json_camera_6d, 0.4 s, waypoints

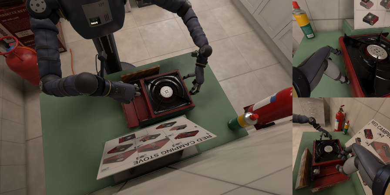R -68 -34 674, 10 -1 99, 96 25 -9, 24, tips 15 27 124, 23 66 126, 6 66 125, -10 41 66, -21 39 59. L 250 -70 942, -57 51 64, -38 -86 35, 96, tips 12 10 123, 23 -100 126, 6 -101 125, -10 -40 66, -22 -39 59. Base. Camera 902, 1 -38 -92
{"right": {"position": [-0.068, -0.034, 0.674], "rotation": [0.250, -0.968, -0.036, 0.963, 0.252, -0.094], "gripper": 0.024, "thumb": [0.015, 0.027, 0.124], "index": [0.023, 0.066, 0.126], "middle": [0.006, 0.066, 0.125], "ring": [-0.010, 0.041, 0.066], "little": [-0.021, 0.039, 0.059]}, "left": {"position": [0.250, -0.070, 0.942], "rotation": [-0.726, 0.040, -0.686, -0.379, -0.857, 0.351], "gripper": 0.096, "thumb": [0.012, 0.010, 0.123], "index": [0.023, -0.100, 0.126], "middle": [0.006, -0.101, 0.125], "ring": [-0.010, -0.040, 0.066], "little": [-0.022, -0.039, 0.059]}, "base": [0.000, 0.000, 0.000]}

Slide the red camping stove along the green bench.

{"right": {"position": [-0.069, -0.034, 0.673], "rotation": [0.249, -0.968, -0.037, 0.963, 0.252, -0.095], "gripper": 0.024, "thumb": [0.015, 0.027, 0.124], "index": [0.023, 0.066, 0.126], "middle": [0.006, 0.066, 0.125], "ring": [-0.010, 0.041, 0.066], "little": [-0.021, 0.039, 0.059]}, "left": {"position": [0.238, -0.066, 0.941], "rotation": [-0.721, 0.041, -0.691, -0.383, -0.855, 0.349], "gripper": 0.090, "thumb": [0.015, 0.005, 0.125], "index": [0.023, -0.101, 0.126], "middle": [0.006, -0.101, 0.126], "ring": [-0.010, -0.041, 0.061], "little": [-0.021, -0.040, 0.055]}, "base": [0.000, 0.000, 0.000]}
